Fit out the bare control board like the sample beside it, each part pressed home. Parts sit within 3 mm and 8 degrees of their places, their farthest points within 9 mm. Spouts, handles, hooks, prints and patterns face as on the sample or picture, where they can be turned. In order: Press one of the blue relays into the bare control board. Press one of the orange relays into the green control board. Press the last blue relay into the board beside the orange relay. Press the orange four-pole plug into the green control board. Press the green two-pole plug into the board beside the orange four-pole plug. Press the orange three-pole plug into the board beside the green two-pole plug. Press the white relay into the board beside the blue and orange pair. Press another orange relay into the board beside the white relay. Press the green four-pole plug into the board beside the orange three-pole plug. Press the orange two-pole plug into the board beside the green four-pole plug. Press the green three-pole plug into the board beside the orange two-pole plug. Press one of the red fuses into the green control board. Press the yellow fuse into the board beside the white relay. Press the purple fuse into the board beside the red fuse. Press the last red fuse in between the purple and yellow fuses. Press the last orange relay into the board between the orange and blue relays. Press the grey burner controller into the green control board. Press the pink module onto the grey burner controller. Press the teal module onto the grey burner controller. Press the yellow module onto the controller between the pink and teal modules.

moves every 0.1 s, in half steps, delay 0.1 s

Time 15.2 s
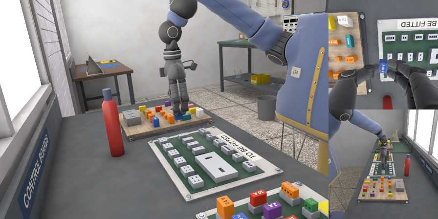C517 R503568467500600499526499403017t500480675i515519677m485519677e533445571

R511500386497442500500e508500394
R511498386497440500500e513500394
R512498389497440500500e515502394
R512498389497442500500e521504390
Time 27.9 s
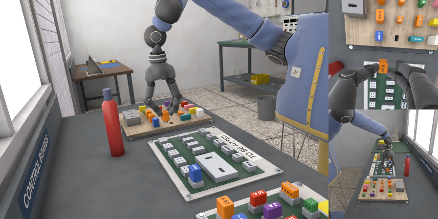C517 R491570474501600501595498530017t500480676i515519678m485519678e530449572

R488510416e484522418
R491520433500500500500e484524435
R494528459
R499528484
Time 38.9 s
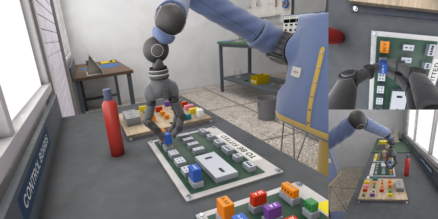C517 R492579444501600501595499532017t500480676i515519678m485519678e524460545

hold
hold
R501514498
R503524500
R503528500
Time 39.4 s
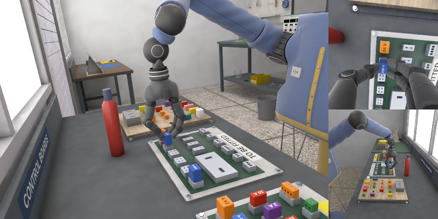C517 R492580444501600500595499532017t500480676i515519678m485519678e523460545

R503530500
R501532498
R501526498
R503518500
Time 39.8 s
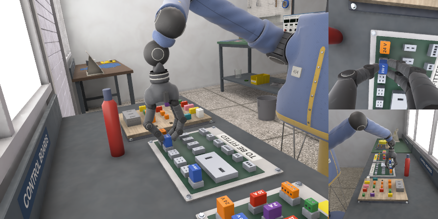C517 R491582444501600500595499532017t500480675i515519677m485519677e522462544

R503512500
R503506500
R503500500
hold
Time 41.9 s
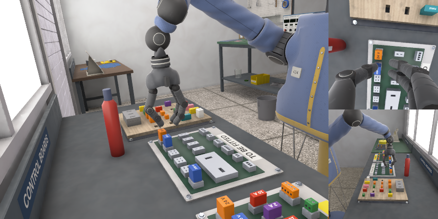C517 R494571455501600500595499532028t500474676i515524678m485524678e526454557

R524498612500502500500e508496608
R527498612e512498608
R527498612e516500606
R524498612503500500500
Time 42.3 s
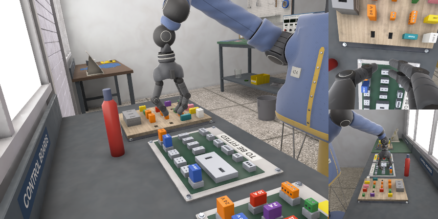C517 R499571479500600499595500531028t500474676i515524678m485525678e528452581

R524496612
R525496610
R524502602e529510598
R521508593502502501500e528510585
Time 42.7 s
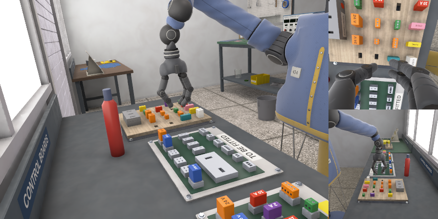C517 R504571503500600500595500531028t500474676i515524678m485525678e534453604

R516516565
R510522541
R505520518
R504512505
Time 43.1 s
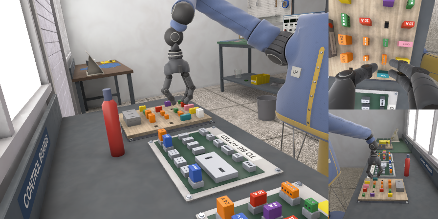C517 R507574518499600500595501531028t500474676i515524678m485525678e538456618

R504504498
R504500498
hold
hold
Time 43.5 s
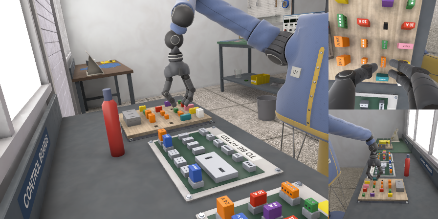C517 R507576519500600500595500531028t500474676i515524678m485525678e537457618

R503512500t500502500i500499500m500499500
R503526500t500510497i500493498m500492498
R501536498t500502500i500499500m500498500
R501534498t500510497i500492498m500491498
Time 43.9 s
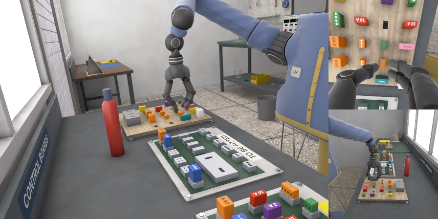C517 R507580519500600500595500531019t500479675i515521677m485521677e536458618

R503526500t500497502i500501501m500501501e490516500
R503516500m500502501e494510501
R504508498t500494502e496508502
Re495506504
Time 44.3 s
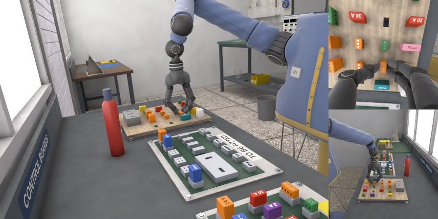C517 R507586519500600500595500531020t500478676i515521677m485521678e534461617

Rt500499500
R501498498
hold
hold
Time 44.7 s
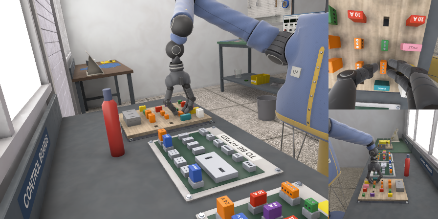C517 R507586519500600500595500531023t500477677i515521678m485521678e533461617

Rt500504500i500497500m500496500
Rt500505500i500496500m500495500
Rt500505500
Rt500505500i500496500m500495500
Rt500501500i500501500m500499500
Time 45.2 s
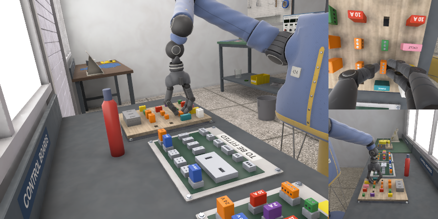C517 R507586519500600500595500531015t500481677i515519678m485518678e533461617

Rt500510496i500493498m500492497
Rt500520490i500485494m500485493
Rt500527486i500479491m500479490
R503496500t500525487
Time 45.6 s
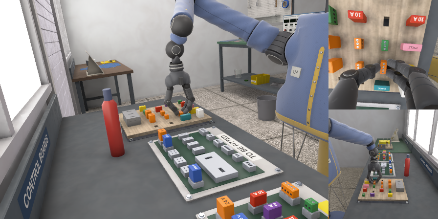C517 R507586519500600500595500531012t500483676i515518678m485517678e533461617

R503488500i500479491m500479491
R504480498
R502472497
R502466497
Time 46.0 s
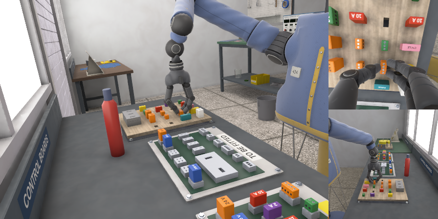C517 R507584519500600500595500531011t500484675i515517677m485516677e535460618

R501460498
R503456495e517482504
R510462475501500498500e509480484
R521472449e494482459
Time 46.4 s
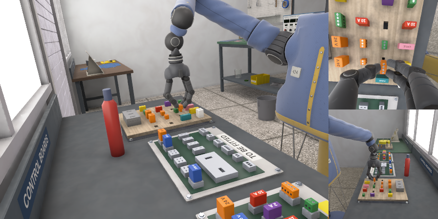C517 R507577519500600500595501531011t500484675i515517677m485516677e537457618

R530486421e481484436
R537494401501500498500e475486417
R541498392e474490408
R541498392e475494407
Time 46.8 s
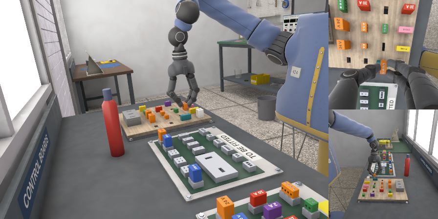C517 R512573504501600501595499531011t500484675i515517677m485516677e534453605

R544498392498500499500e479496405
R542500395500500497500e480500406
R537506401e481506409
R532516415e482512421
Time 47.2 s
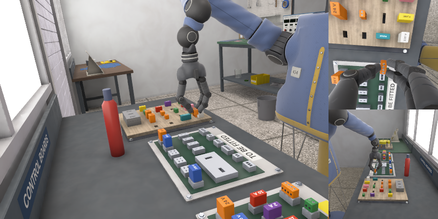C517 R520574482502600502595498530011t500484675i515517677m485516677e530450583

R522528444
R511532474498502499500
R506524492
R504514498
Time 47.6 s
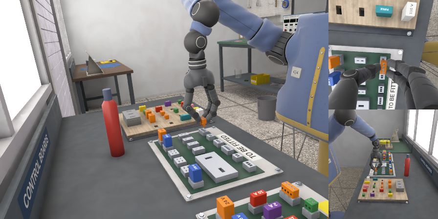C517 R525579469502600502595497530011t500484675i515517677m485516677e527453571

hold
hold
R503498500
hold
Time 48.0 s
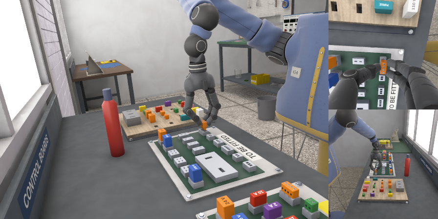C517 R525581469503600501595497530011t500484675i515517677m485516677e526455570

hold
hold
R502500497501496498500
R501502498501492498500
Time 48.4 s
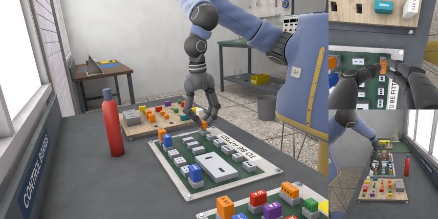C517 R525581469503600501595497530011t500484675i515517677m485516677e526455570

R501504498
hold
R503504500
R503506500
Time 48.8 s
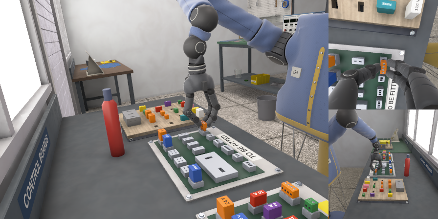C517 R525582469504600502594496533011t500484675i515517677m485516677e525455570

R504508498
R504508498
hold
hold
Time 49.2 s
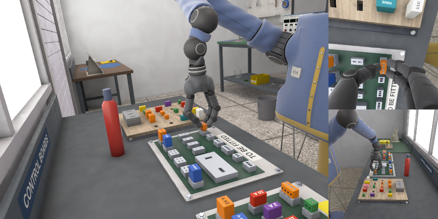C517 R525583469503600502594496533011t500484675i515517677m485516677e525456570

hold
R503512500
R503520500
R501524498t500523489
R501526498t500525488i500480492
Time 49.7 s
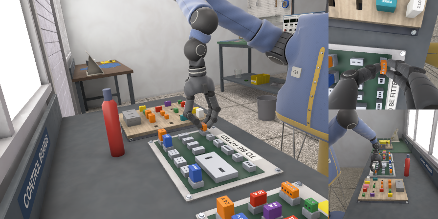C517 R525584469503600501594496533010t500484675i515517677m485516677e524457569

R501524498
R503522500
R503518500e496506495
R503512500
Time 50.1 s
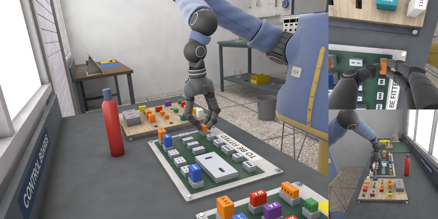C517 R525585469503600501594496533010t500484675i515517677m485516677e523458569

R503506500
R503500500
hold
hold
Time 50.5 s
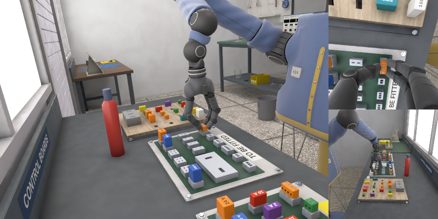C517 R525585469504600502594496533011t500484675i515517677m485516677e524457569

R503498500t500519491i500485494m500484494
Rt500507497i500495498m500494498
R503498500t500499500i500501500m500501500
Rt500498500i500502500m500502500
Rt500498500i500502500m500502500
R503496500
R503488500i500501500m500501500
R503478500i500499500
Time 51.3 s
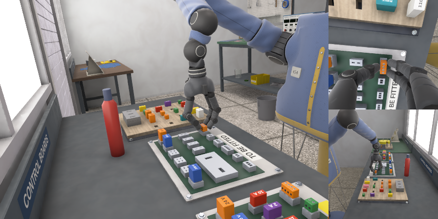C517 R525585469504600502594496533017t500480676i515520677m485519678e524456569

R501462508i500499500
R500452524t500499500i500501500m500501500
R492458558t500498500m500502500e520480565
R486474590t500497501e520488590
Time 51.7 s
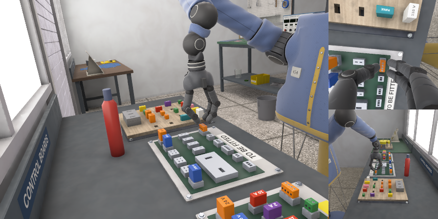C517 R524578472503600502594496533017t500480676i515520677m485520678e527453573

R483490605500502503500i500501501e517500605
R483496608e517508605
R485498606e520512604
R483496605t500499500e523514604
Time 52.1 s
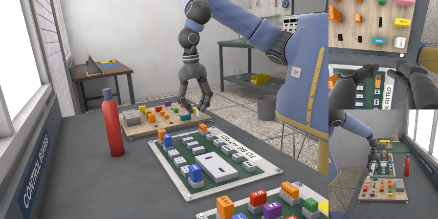C517 R521575492502600501595498532022t500478676i515522678m485521678e531452594

R485498606502500501500e527516604
R483498608e531518602
R485496606502502501500e535520600
R485496606502502501500e538524600
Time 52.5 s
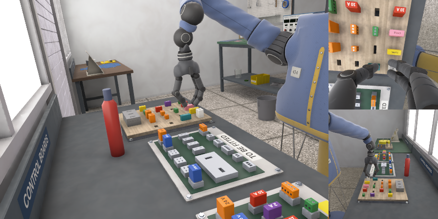C517 R517575515502600500595498532022t500477676i515522678m485521678e538455616

R485496606e541526599
R483498605502500501500e541530595
R482498607e545532592
R483498605e546536588
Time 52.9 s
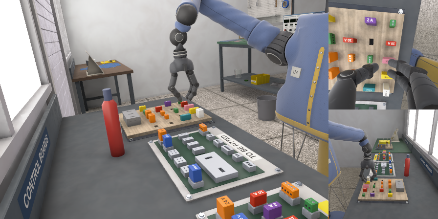C517 R513575538501600500595499532023t500477676i515522678m485521678e547460638

R485496599500502503500e546538581
R486498590e542538573
R490506571e529532552
R494512547503500502500
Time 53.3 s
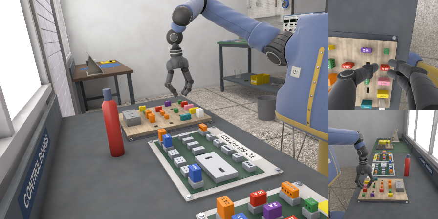C517 R510575559501600499595500531023t500477676i515522678m485521678e557468655

R496512524
R500510507
R503504500
hold
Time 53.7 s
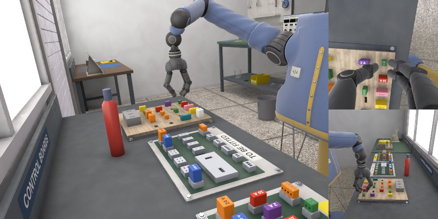C517 R509578566500600500595500531023t500477676i515522678m485521678e559472660

hold
hold
R501508498
R501520498
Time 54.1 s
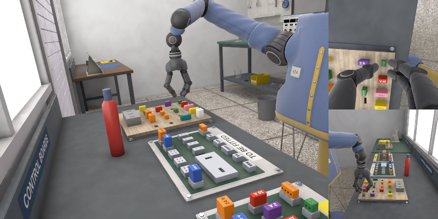C517 R509579566500600500595500531023t500477676i515522678m485521678e559472660

R501528498
R501526498
R504520498
R504512498
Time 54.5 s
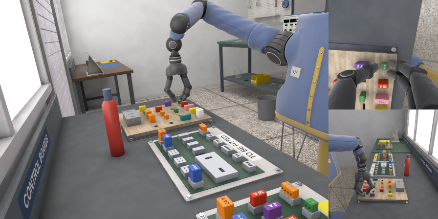C517 R508585566500600500595500531023t500477676i515522678m485521678e557474659

R504504498
hold
R501498498
R501498498
hold
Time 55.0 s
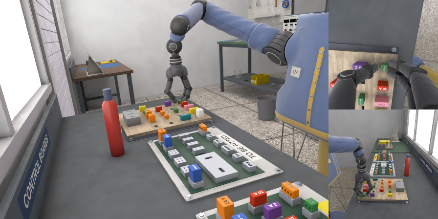C517 R509586566500600500595500531023t500477676i515522678m485521678e556475660

hold
Rt500504500i500495500m500497500
Rt500505500i500494500m500496500
Rm500496500
Rt500505500i500494499m500496500
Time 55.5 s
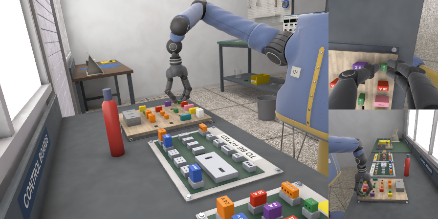C517 R509586566500600500595500531015t500481676i515517678m485519678e556475660

Rt500505500i500499499m500496500
Rt500504498i500496498m500497499
Rt500513494i500488496m500489496
Rt500522489i500480492m500482492
